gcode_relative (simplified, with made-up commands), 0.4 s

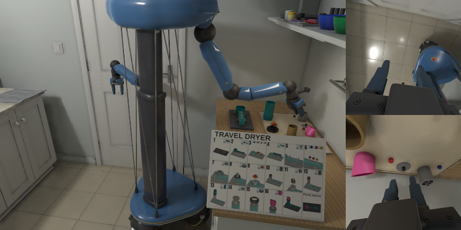R 473 -672 929, 49 -28 -83, 50 87 0, 26. L 79 564 891, 0 0 -100, 50 -87 0, 56. Base. Camera -1067 -945 1547, 70 58 -42, 64 -77 0

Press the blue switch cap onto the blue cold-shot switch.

T1 G91 G1 X83.4 Y27.7 Z4.6 A0.1 B-0.1 C7.5 S26.3
